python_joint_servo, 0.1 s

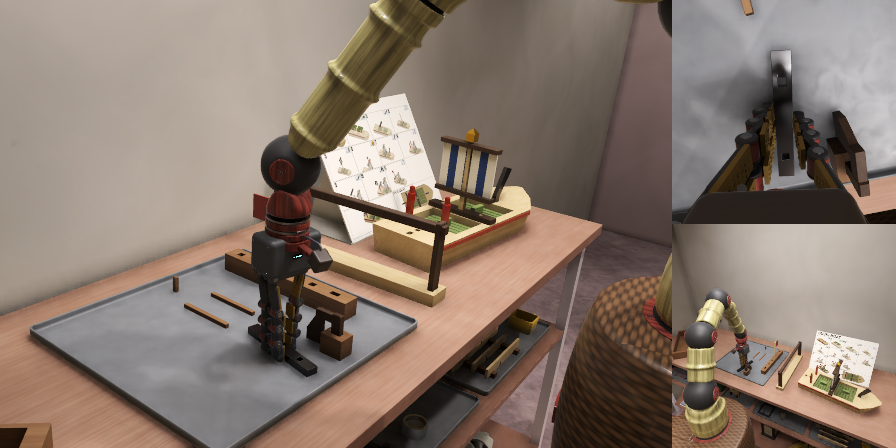R joints -14 27 35 85 0 33 35, 595 141 26, 0 -1 -100, -36 -93 1, 19. Torso joints 253. Camera 133 919 562, 42 -84 -35, -88 -47 8
arm.servo_j([-0.245, 0.472, 0.610, 1.488, -0.008, 0.570, 0.614])
arm.gripper.move(0.019)
torso.move(0.253)

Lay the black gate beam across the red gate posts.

arm.servo_j([-0.245, 0.468, 0.608, 1.490, -0.008, 0.574, 0.614])
arm.gripper.move(0.000)
